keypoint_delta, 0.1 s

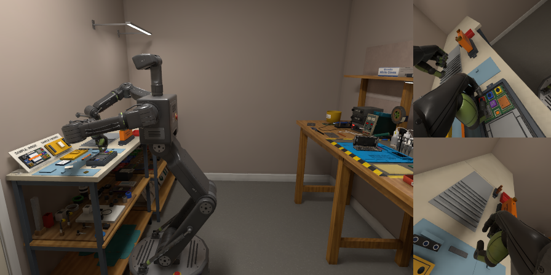R -730 441 1703, 0 100 0, 6 0 100, 11, tips 18 28 106, 17 65 108, 7 43 74, -10 40 66, -21 39 60. L -643 489 1531, 0 100 0, -4 0 -100, 3, tips 17 -34 107, 18 -58 108, 7 -45 63, -10 -43 56, -22 -42 51. Base. Camera 518, 0 25 97, 100 1 0

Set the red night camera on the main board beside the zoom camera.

R500500500t500499500i500500500m500500499r500500500l500500499 L500501500500500505500500496t500499499i500502499m500500500r500500500l500500500 B500500500
